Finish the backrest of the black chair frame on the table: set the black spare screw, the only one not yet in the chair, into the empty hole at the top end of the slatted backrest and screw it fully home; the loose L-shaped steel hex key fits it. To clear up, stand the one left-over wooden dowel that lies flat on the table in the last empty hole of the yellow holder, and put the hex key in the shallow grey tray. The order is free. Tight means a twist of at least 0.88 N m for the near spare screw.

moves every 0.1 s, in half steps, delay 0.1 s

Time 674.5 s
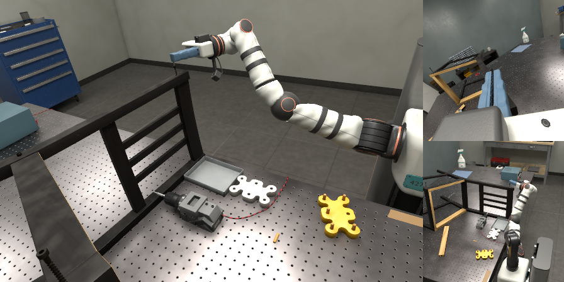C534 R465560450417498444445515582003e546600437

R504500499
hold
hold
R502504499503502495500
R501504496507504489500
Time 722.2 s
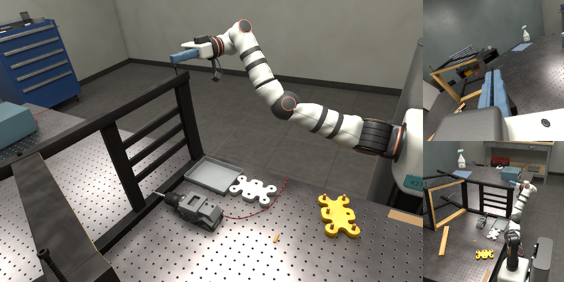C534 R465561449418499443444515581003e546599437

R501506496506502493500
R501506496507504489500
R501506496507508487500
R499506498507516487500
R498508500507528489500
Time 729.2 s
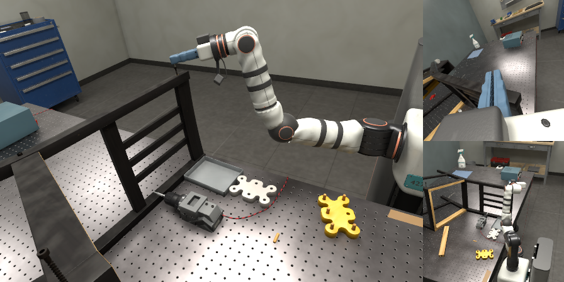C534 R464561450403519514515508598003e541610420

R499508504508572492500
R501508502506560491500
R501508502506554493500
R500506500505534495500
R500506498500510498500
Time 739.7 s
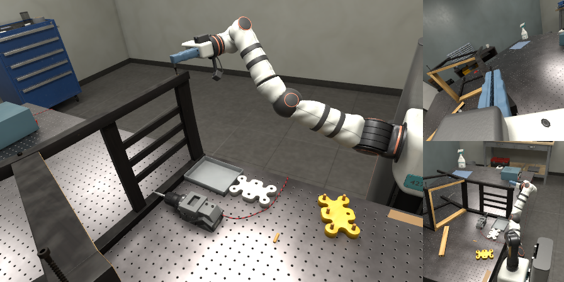C534 R465561449417504444446515583003e548596436

R499506498507530487500
R498508500507542489500
R498506500508550492500
R498506500508558492500
R498506500508570492500
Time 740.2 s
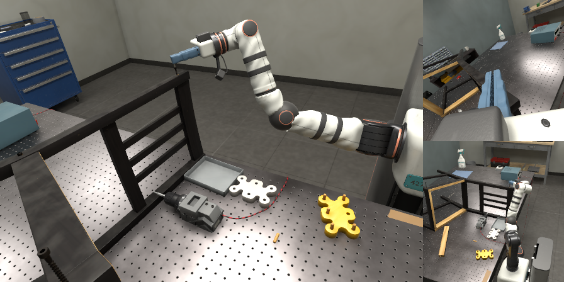C534 R465561450404515478480512597003e542608428

R498508501510582490500
R497508503509586488500
R499508504509584490500
R500508502508572492500
R500508502506560491500
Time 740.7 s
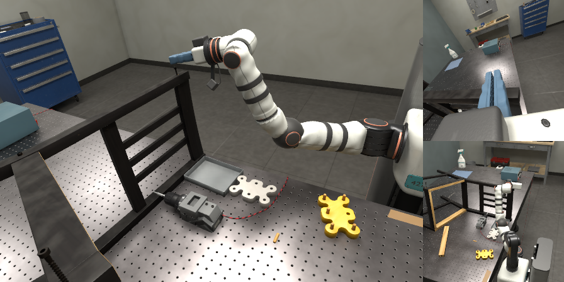C534 R465561451416520550551503586003e543606409

R501508502504552493500
R500506498503534495500
R500506498501512496500
R500506498496488499500
R502506499495472503500
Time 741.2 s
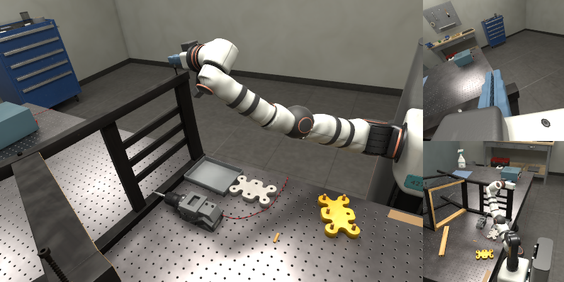C534 R465561451434521572574498567003e547597408

R501506496495466503500
R501506496496470501500
R501504496498474501500
R501504496498478501500
R501504496498486500500
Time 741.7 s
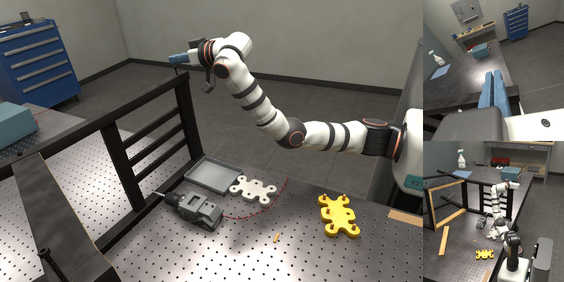C534 R464561451416520550552503586003e543607410

hold
hold
R501496496499498498500
R500490498498490500500
R500492498493456504500
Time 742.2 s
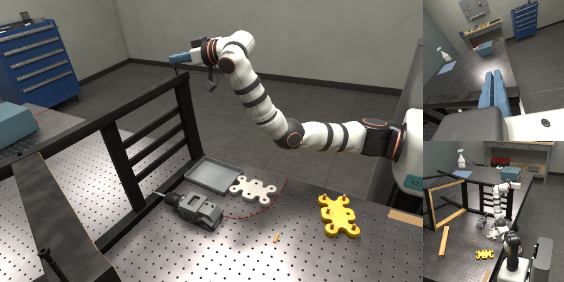C534 R464561450413521544545504589003e543606411

R501494496490420508500
R503494497489406512500
R507494497489408514500
R509494496490422518500
R511494496487446520500
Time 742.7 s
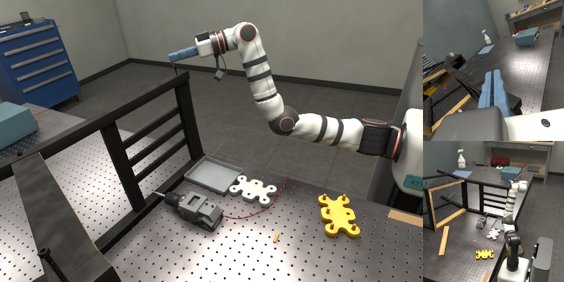C534 R464560450403515479481513597003e543604427

R509496498487460520500
R506498499487464520500
R505500503485464519500
R504502501489474514500
R505504497
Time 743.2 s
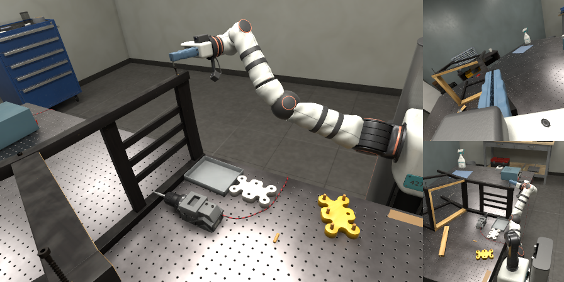C534 R465559450422492438438516576003e549596440

R505504495500502500500
hold
hold
R504500499500500502500
hold
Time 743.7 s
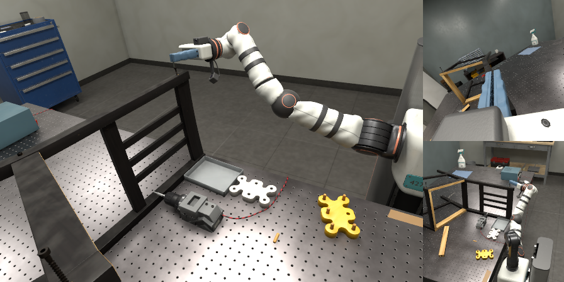C534 R465560450422490438437516576003e547600440

hold
hold
R501504496500502498500
R503506495500504498500
R505504495502506500500
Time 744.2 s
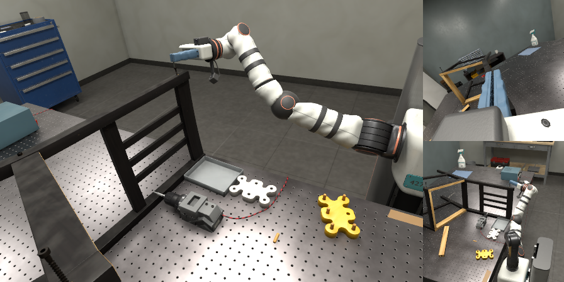C534 R465560450421491439438516577003e546604440

R505504497502504499500
R507504497503504497500
R507504497503504495500
R503506497506504493500
R501506496506502493500
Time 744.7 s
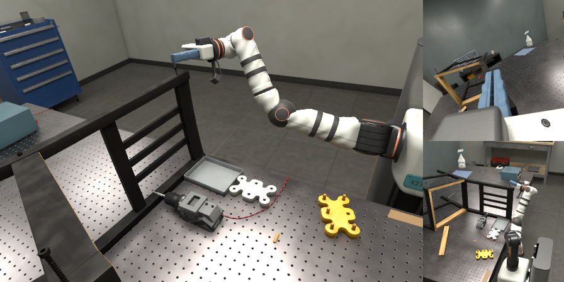C534 R466561450418493443443515580003e545607440

R503500497505502495500
R503500497
R503500497500500500500
hold
hold
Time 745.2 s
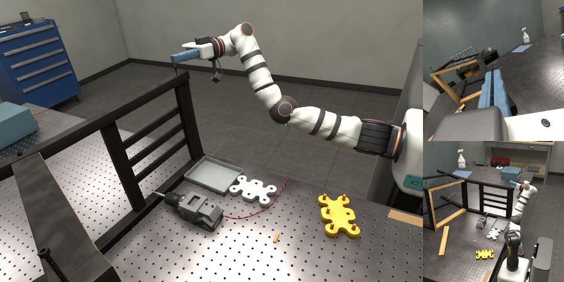C534 R466561450417497444444515581003e545604438

R499504498504500493500
R499506496507502487500
R499506494509504488500
R499506496509506488500
R499506496509516488500
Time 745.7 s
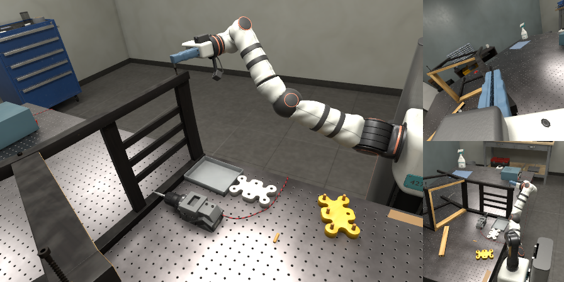C534 R465561450416505445446515583003e548594436

R499506498509528488500
R498508500507542489500
R498506500506550491500
R499506498508556492500
R498506500508566492500
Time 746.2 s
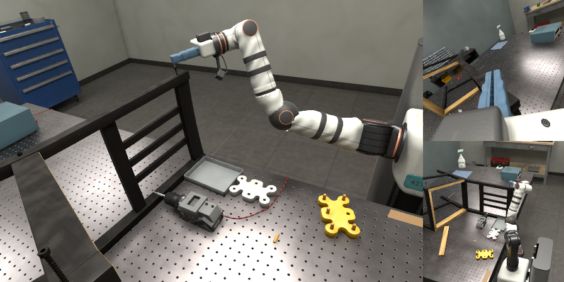C534 R465561450404515478479513597003e542608428

R498508501510580490500
R497508503511586488500
R499508504509586490500
R500508502507574489500
R500508502506560491500
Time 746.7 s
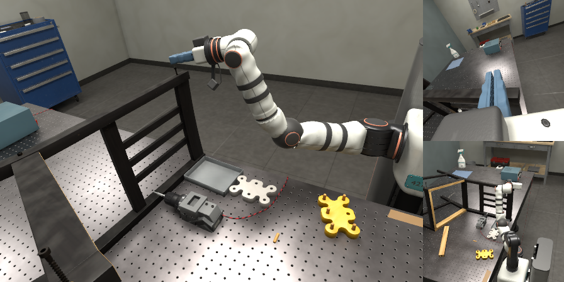C534 R465561451412520543544505590003e542608412

R501508502506554491500
R502506499503536495500
R500506498
R500506498496492499500
R502506499496474501500
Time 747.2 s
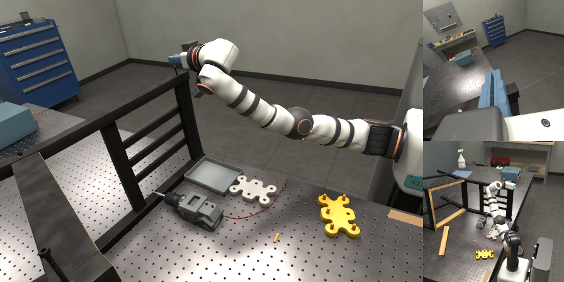C534 R465561451434521572574499568003e546598408

R501506496496466501500
R503506497496468501500
R503504497498474501500
R501504496498478500500
R501504496498486500500
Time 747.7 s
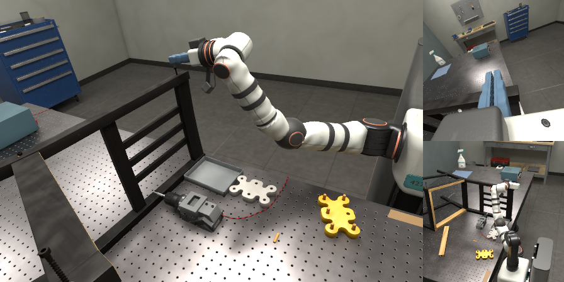C534 R465561451416520550552503586003e543607410

hold
hold
R501496496499498498500
R500490498499490498500
R500490498493456503500
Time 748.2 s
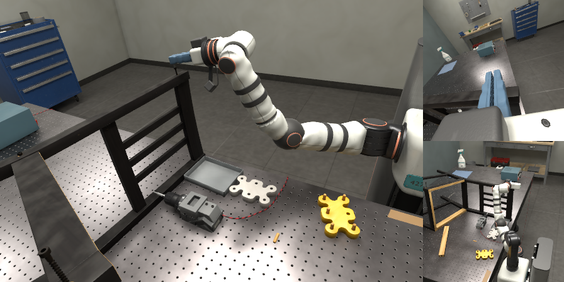C534 R464561450412521543545504589003e543606411

R501494496488422507500
R502494499489408514500
R507494497490406516500
R511494496490420518500
R511494496487442522500
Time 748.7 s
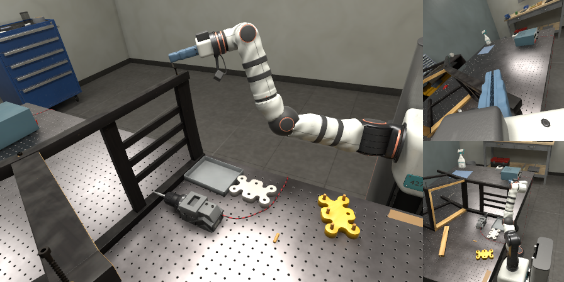C534 R464560450403515479481512597003e543604427

R509496498484456523500
R506500501483462521500
R507500504485464519500
R506504501491480512500
R507504497497498505500
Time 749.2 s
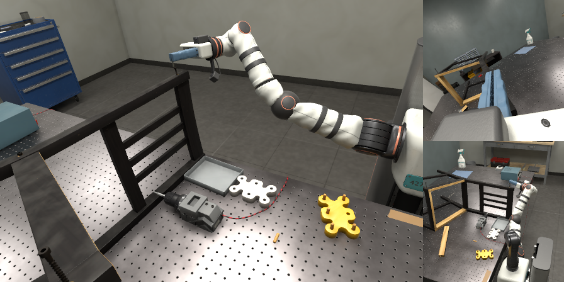C534 R465559450423490437436516575003e548598440

R503504495
hold
hold
hold
R502504499500502500500
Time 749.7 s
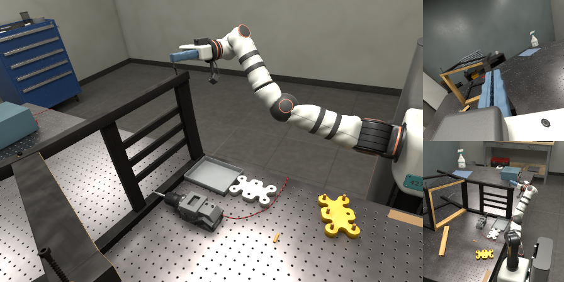C534 R465560450422489438437516576003e546603440

R505504497502506499500
R505504497502506499500
R507502497502504499500
R506502499503504497500
R504504499503504497500
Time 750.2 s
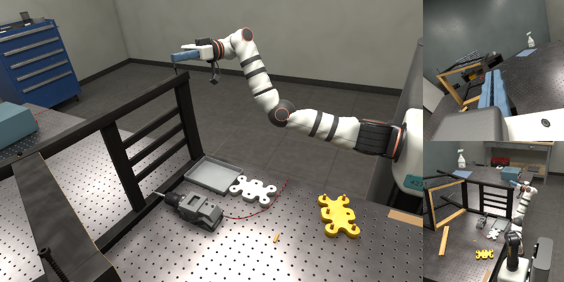C534 R466560450419490442441515579003e545609442

R503504497503504495500
R503502497506504493500
hold
hold
hold
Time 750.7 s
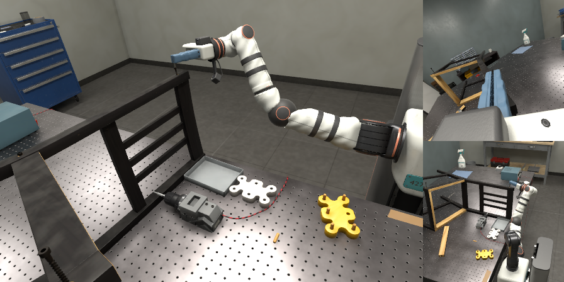C534 R466561450417495444444515581003e545606439

R500504498504500491500
R499506496509500486500
R499506494511502486500
R499506496509508486500
R499506496507518487500
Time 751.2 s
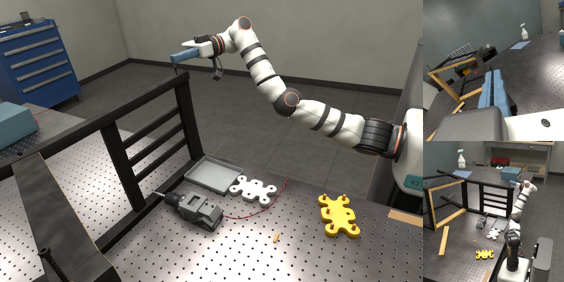C534 R465561450417504444445515582003e548595436

R499506498507528487500
R498506500509540490500
R498506500508550492500
R499506498508556492500
R498506500508568492500
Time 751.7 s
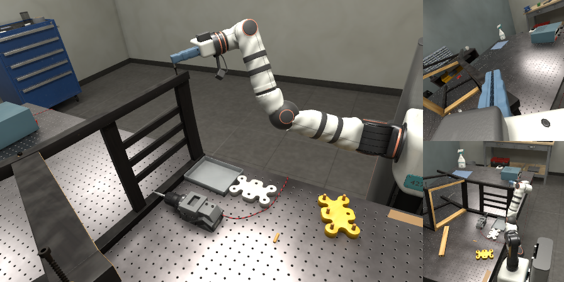C534 R465561450404515478480513597003e542608428

R498508501509580490500
R498508501509586490500
R500508502509584488500
R500508502509574490500
R500508502506562491500
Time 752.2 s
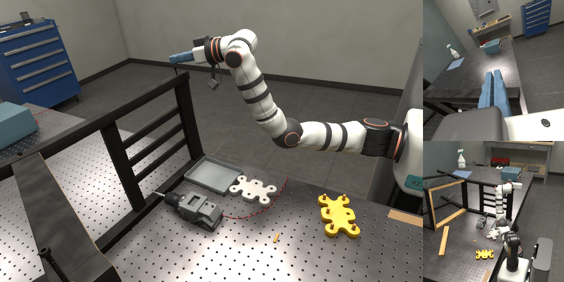C534 R465561451415520548550504587003e543606410

R500508502506554491500
R500506498504536493500
R500506498501514496500
R500506498496490499500
R502506499496474501500
